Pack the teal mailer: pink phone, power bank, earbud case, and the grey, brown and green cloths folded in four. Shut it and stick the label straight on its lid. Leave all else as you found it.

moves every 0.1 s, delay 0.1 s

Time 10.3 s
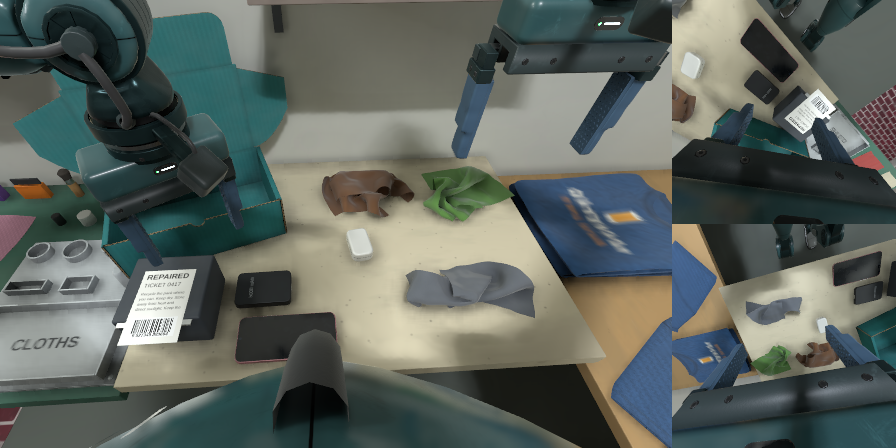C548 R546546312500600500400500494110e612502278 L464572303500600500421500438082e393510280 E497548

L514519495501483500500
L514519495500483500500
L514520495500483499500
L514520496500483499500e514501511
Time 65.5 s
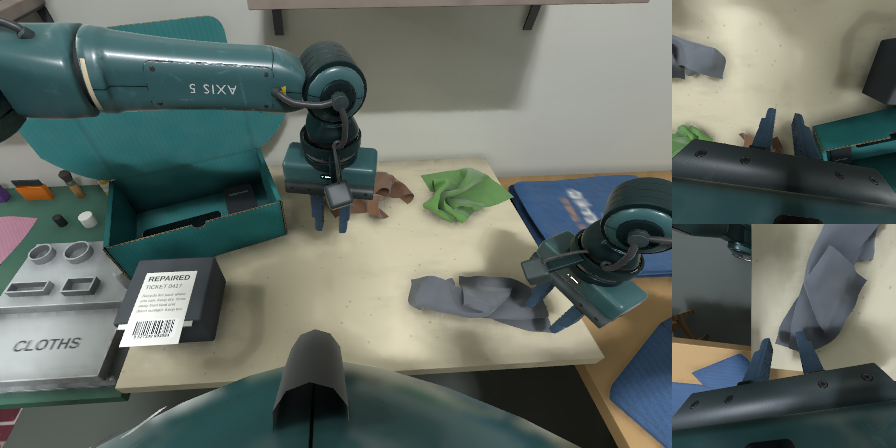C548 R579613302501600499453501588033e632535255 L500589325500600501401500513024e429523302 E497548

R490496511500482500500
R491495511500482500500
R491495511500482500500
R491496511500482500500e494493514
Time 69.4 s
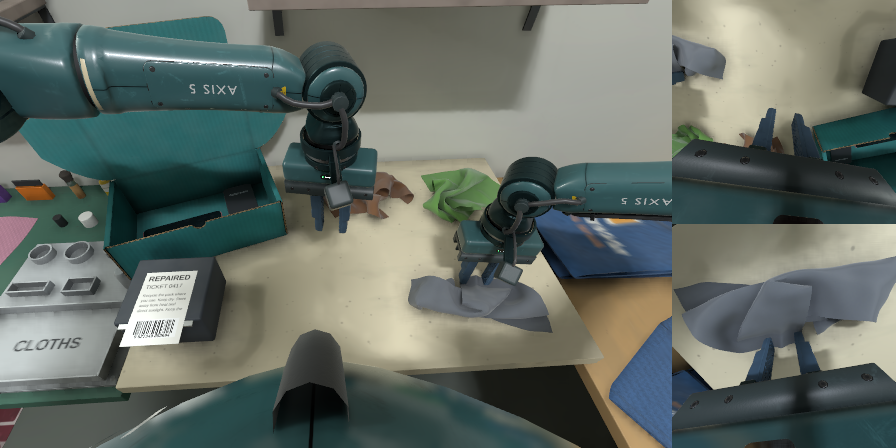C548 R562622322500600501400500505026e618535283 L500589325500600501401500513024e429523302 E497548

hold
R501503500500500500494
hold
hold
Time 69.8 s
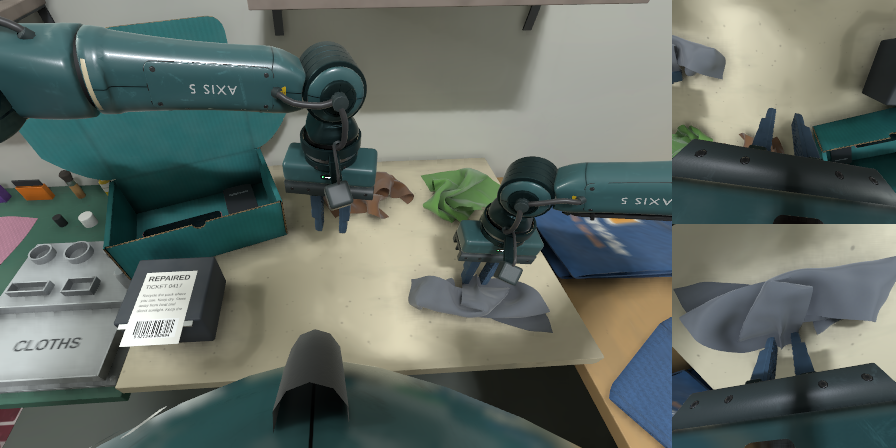C548 R562622322500600501400500505020e618535283 L500589325500600501401500513024e429523302 E497548

hold
R500502500500500500494
R500503500
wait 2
R500503500499500500493
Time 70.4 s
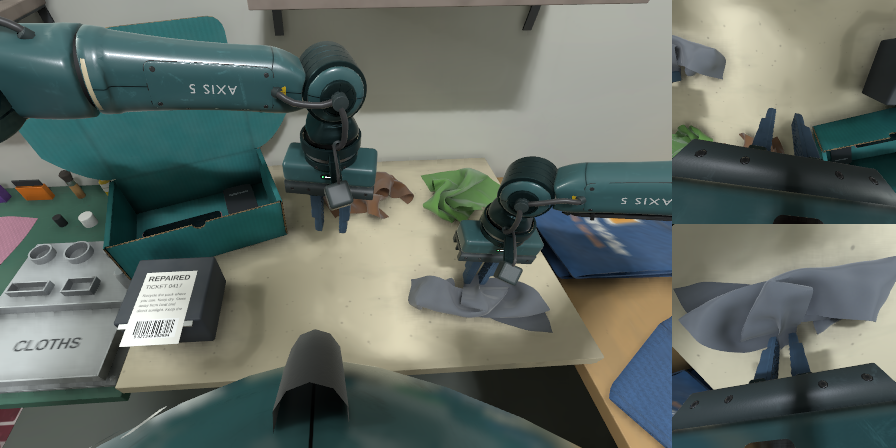C548 R562622322500600501400500505014e618535283 L500589325500600501401500513024e429523302 E497548

R500503499499500500493
R501503499
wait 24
R500504499
hold
R501503499
hold
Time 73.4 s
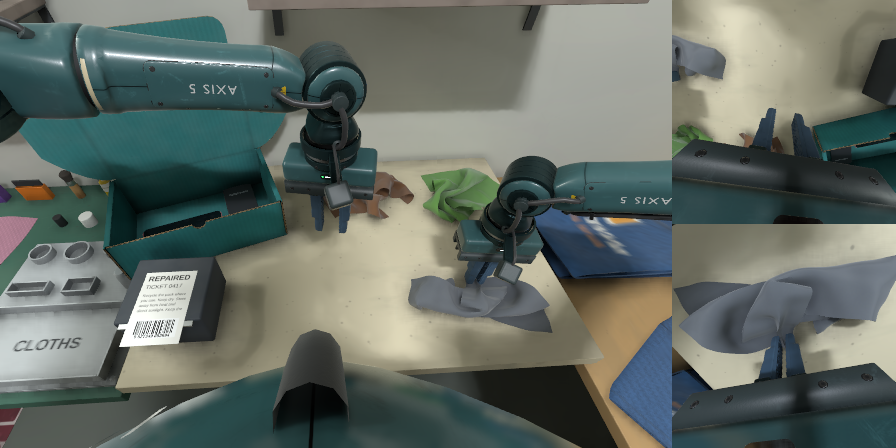C548 R562622322500600500400500505006e618535283 L500589325500600501401500513024e429523302 E497548

hold
R500503499500500500495
hold
hold
hold
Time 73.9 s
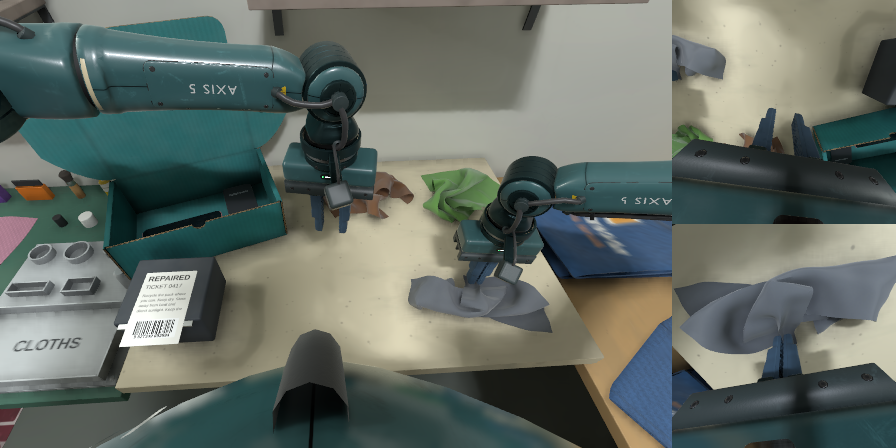C548 R562622322500600500400500505002e618535283 L500589325500600501401500513024e429523302 E497548

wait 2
R501497500500502500500
R502493500500505500500
R503486500500509500500
R504482500499511499500
R506481501499513500500
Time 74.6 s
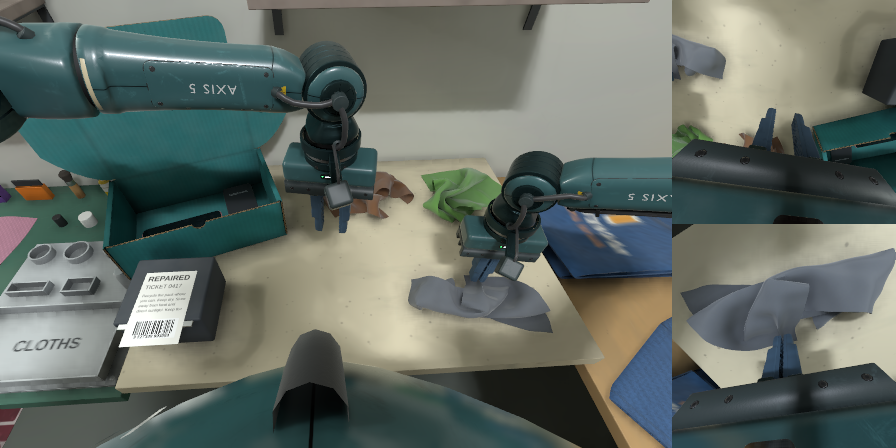C548 R563618322500600500401500514001e619533281 L500589325500600501401500513024e429523302 E497548

R507483502500515500500
R508487503500516500500
R509489504500517500500
R510491504500518500500
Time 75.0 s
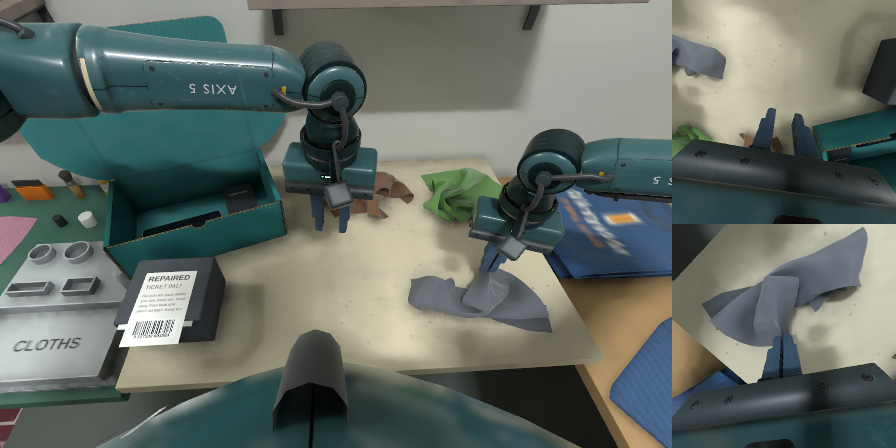C548 R566612323500600500405500532001e621532279 L500589325500600501401500513024e429523302 E497548

R510491504500518500500
R510491504500518500500
R510491504500518500500
R510492504500518500500
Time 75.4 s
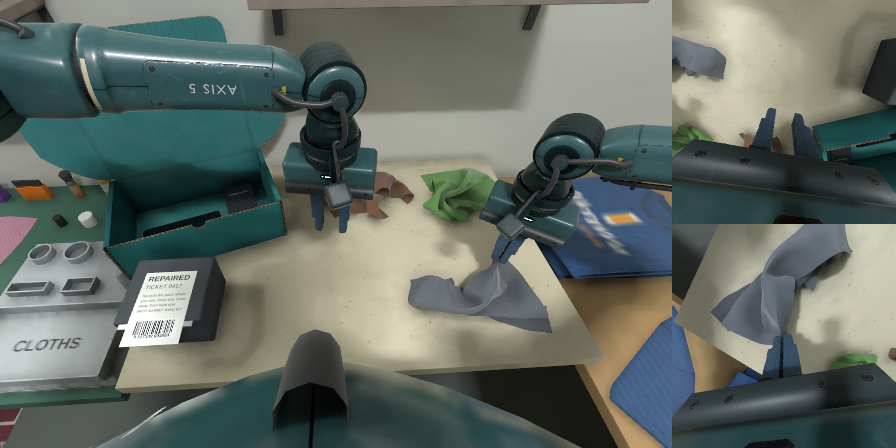C548 R570608325500600500419500558001e623531276 L500589325500600501401500513024e429523302 E497548

R509491504500517500500
R509491504500517500500e502494496
R510491504500518499500
R510491504500518500500
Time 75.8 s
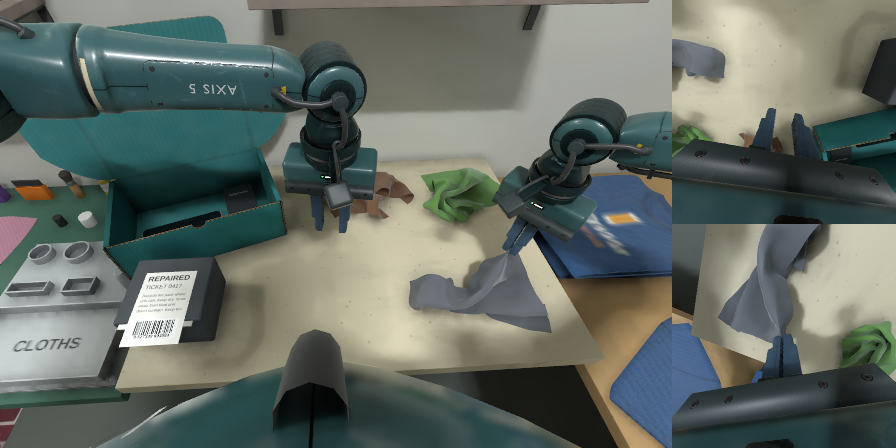C548 R574605327500600500433500575001e624530274 L500589325500600501401500513024e429523302 E497548

R510492504500518500500
R510492504500518500500
R509491504500517500500
R508492503500514500500
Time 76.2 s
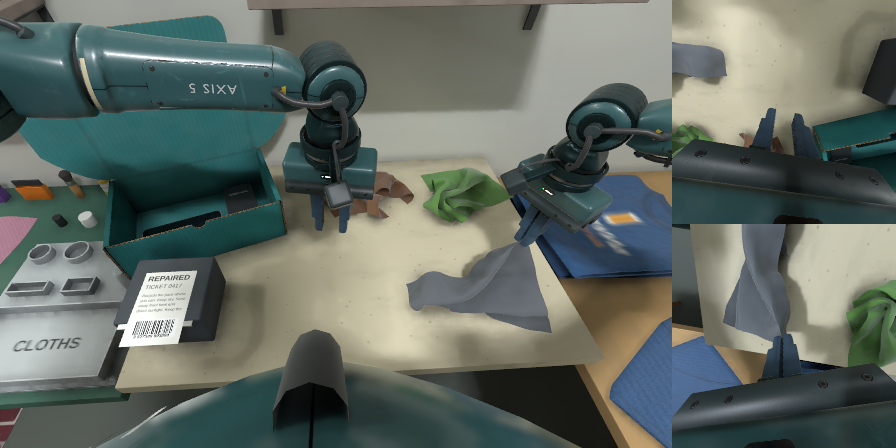C548 R578601328500600500458500591001e625529272 L500589325500600501401500513024e429523302 E497548

R506495502500510500500
R503498501500505500500
R501499501500502500500
R500500500
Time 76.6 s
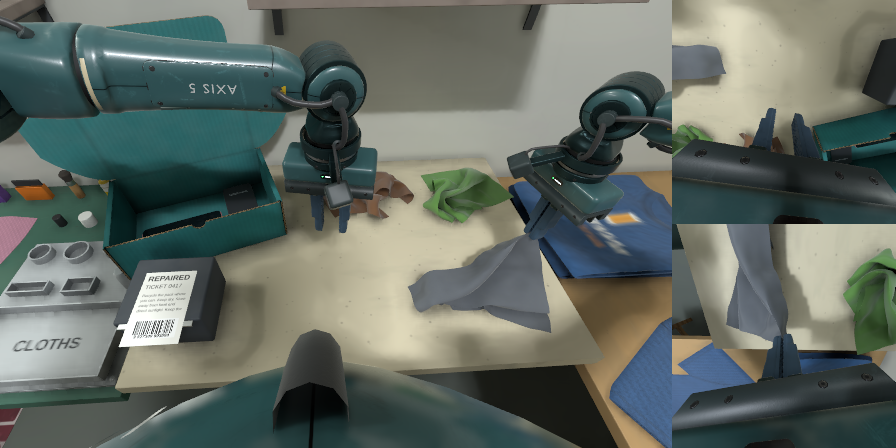C548 R580599329500600500469500595001e625529271 L500589325500600501401500513024e429523302 E497548

hold
hold
hold
L502501499500497500506
L504502499500493500500
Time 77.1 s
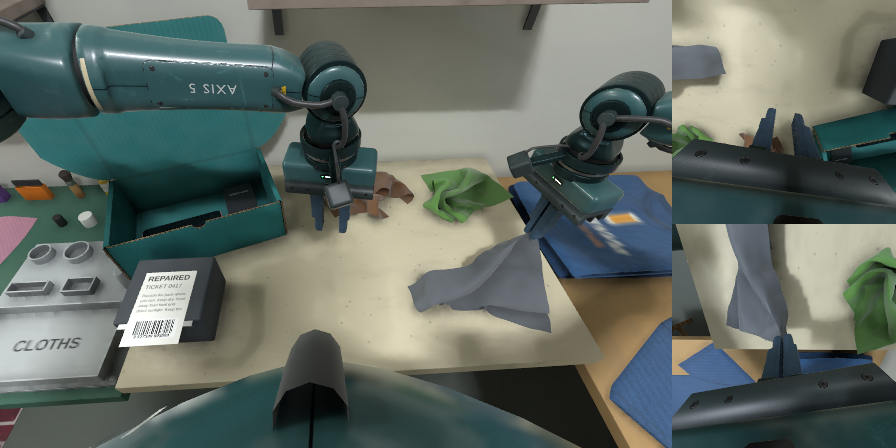C548 R580599329500600500470500595001e625529271 L500589325500600501401500512029e429523302 E497548

L507504498500488500500
L509505497500484500500
L510506496500482500500
L510506496500481500500
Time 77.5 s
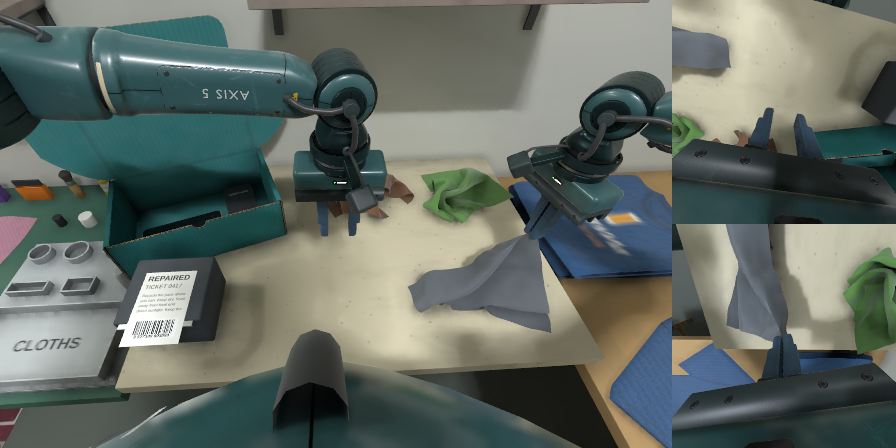C548 R580599329500600500470500595001e625529271 L504591324500600500400500491030e432524303 E497548

L511506496500482500500
L510505496500482500500
L510505496500482500500
L510505497500482499500
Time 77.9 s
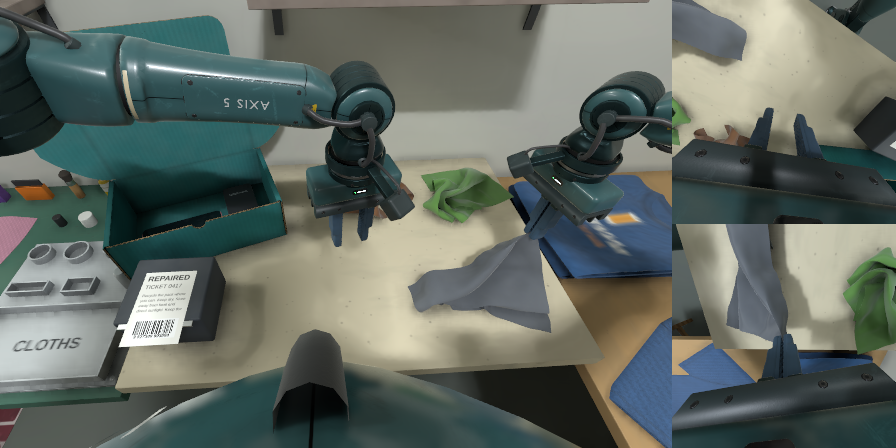C548 R580599329500600500470500595001e625529271 L508594322500600500406500465030e436525303 E497548

L510505497500482499500
L510506496500482500500
L510506496500482500500
L510506496500482500500
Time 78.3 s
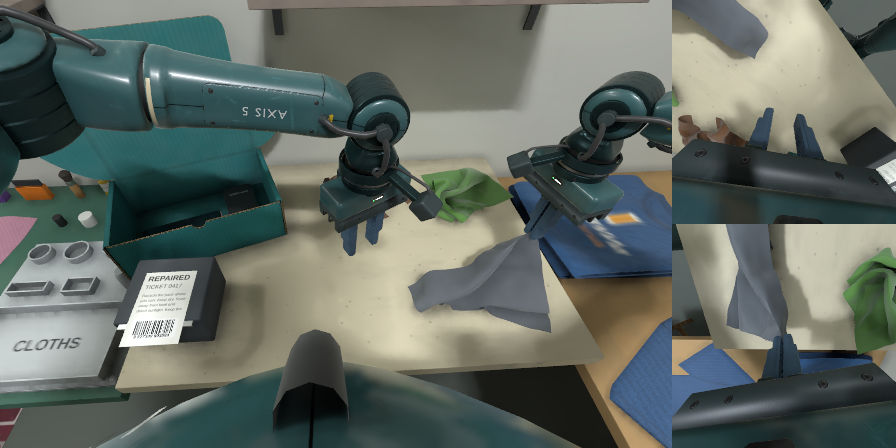C548 R580599329500600500470500595001e625529271 L512596321500600500419500442030e440526304 E497548

L510505497500482500500
L510505497500483500500
L510505496500483500500
L510506496500482500500e512499500
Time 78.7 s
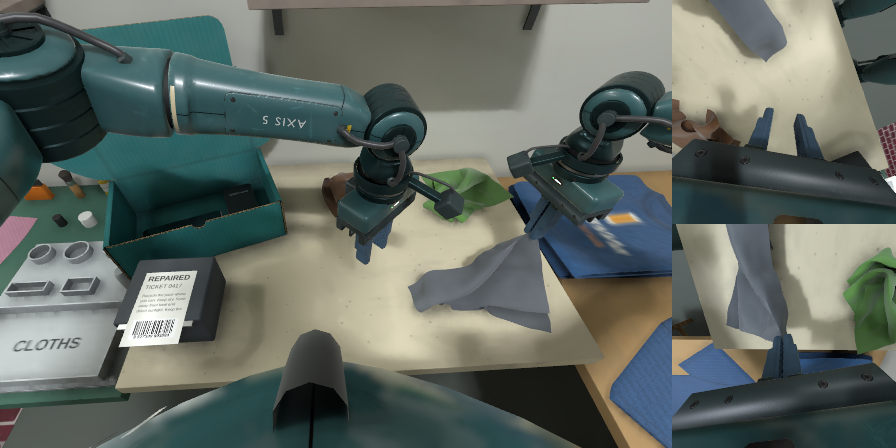C548 R580599329500600500470500595001e625529271 L516598319500600499436500423030e444527304 E497548

L510506496501482500500
L510505497501482500500
L510505496500482500500
L510505496500482500500
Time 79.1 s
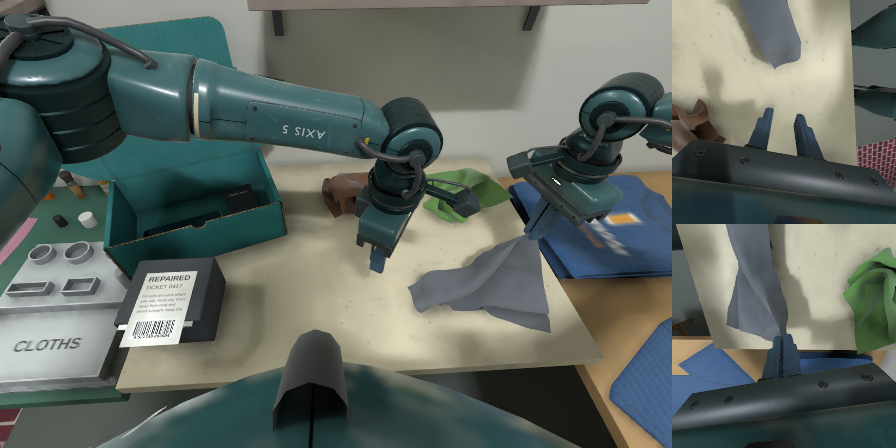C548 R580599329500600500470500595001e625529271 L520601318500600500456500410030e448526304 E497548

L511506496500482500500
L511507496500482500500
L512509496500482499500
L514510497500482499500
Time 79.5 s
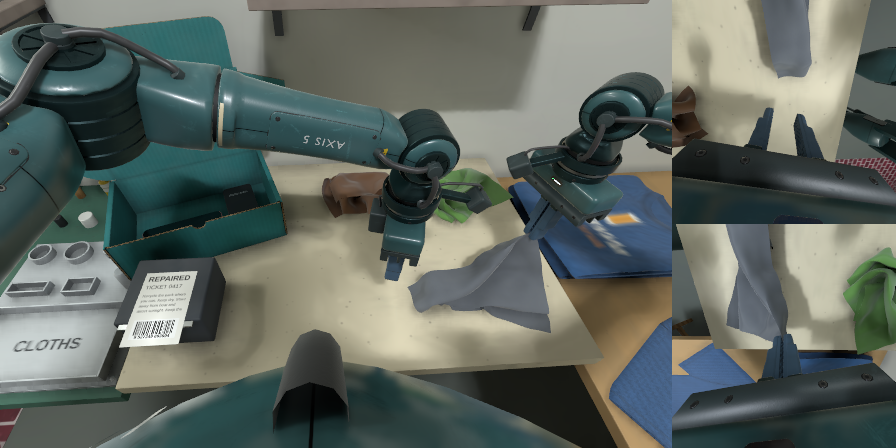C548 R580599329500600500470500595001e625529271 L525604316500600499484499401030e454528303 E497548

L516513497500483500500
L517515496500483500500
L517516496501483500500
L515516497501485500500
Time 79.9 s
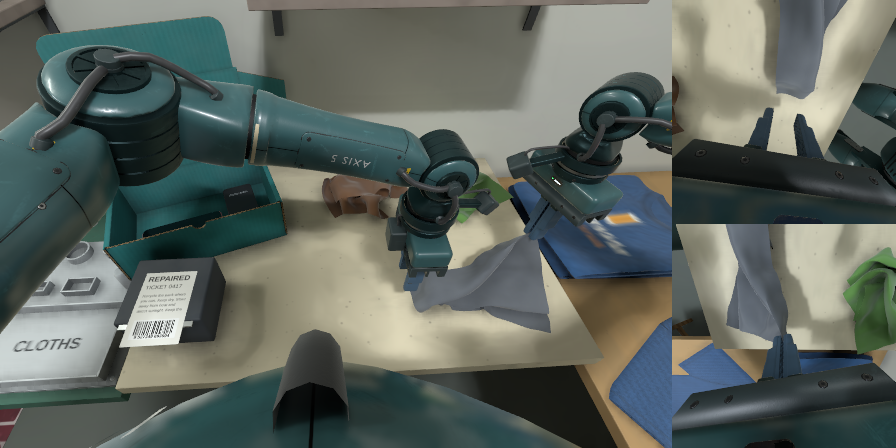C548 R580599329500600500470500595001e625529271 L532610314500600499509499400030e461532302 E497548

L511517499500490500500
L506516500500495500500
L502514500500498500500
L500510500
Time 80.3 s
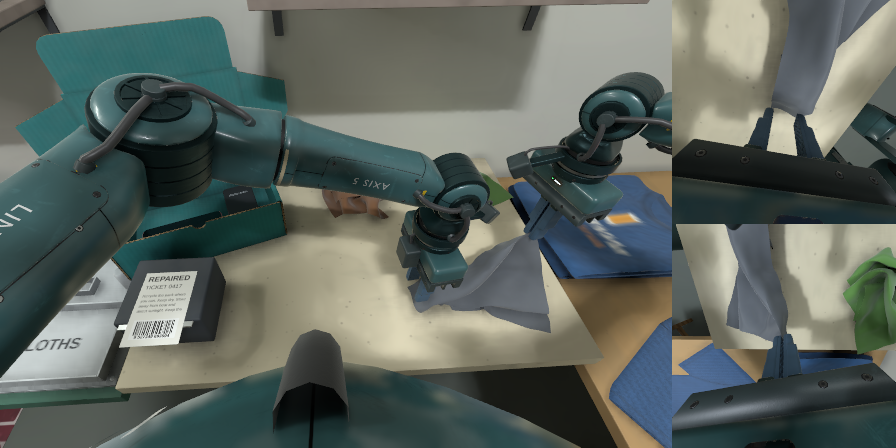C548 R580599329500600500470500595001e625529271 L535616314500600499519499402030e465536301 E497548

L500505499
hold
L500500500
hold
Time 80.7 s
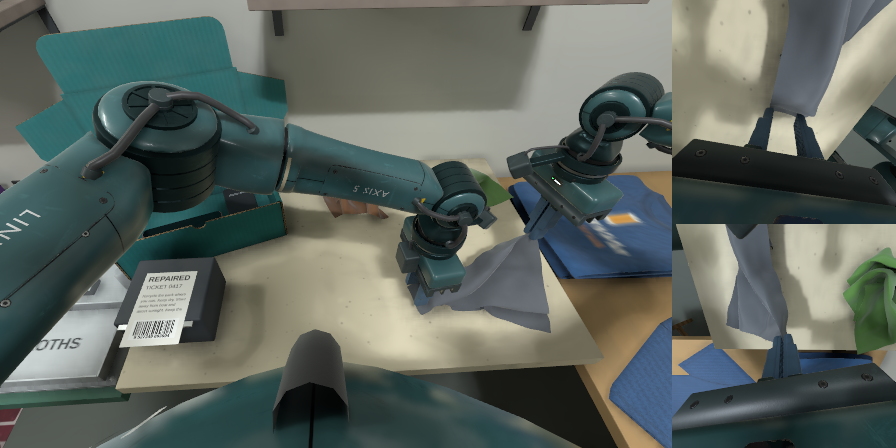C548 R580599329500600500470500595001e625529271 L535618314500600499519499402030e465537301 E497548

hold
L500502500
L501504500
L502506500
L502507500501501500500
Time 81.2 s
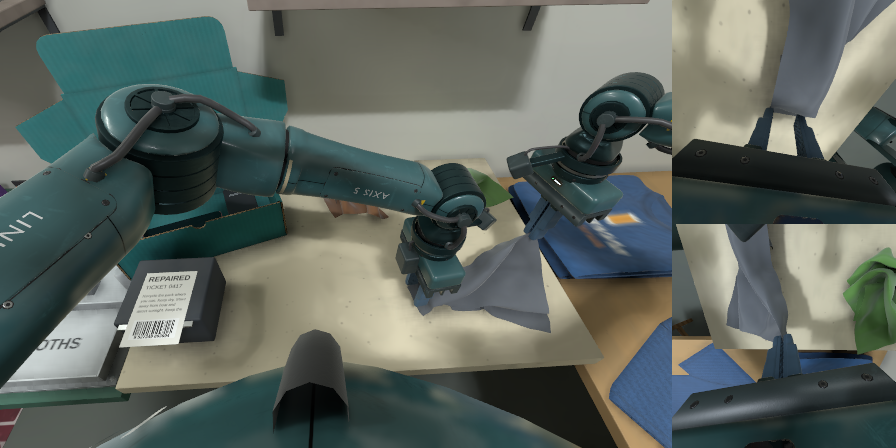C548 R580599329500600500470500595001e625529271 L535619314500600499519499402030e466538301 E497548

L501507499
L500505499
L500503500
hold
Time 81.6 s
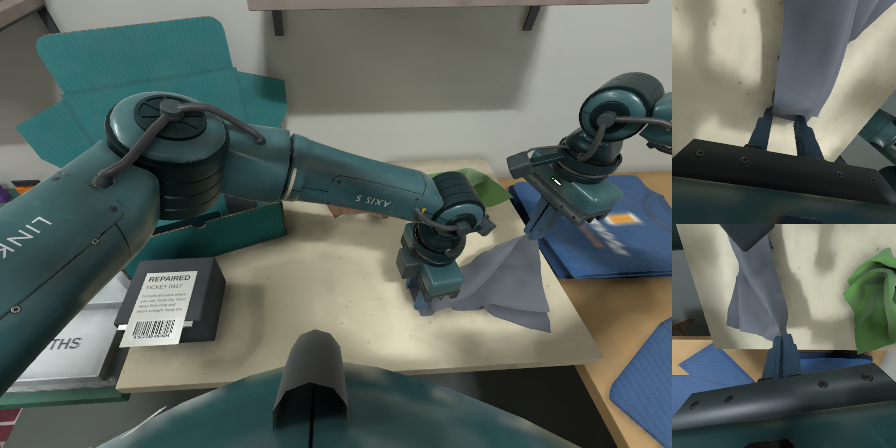C548 R580599329500600500470500595001e625529271 L536621314500600500518500402030e466539301 E497548

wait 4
L500501500
L500502500
L500503500
L500503500
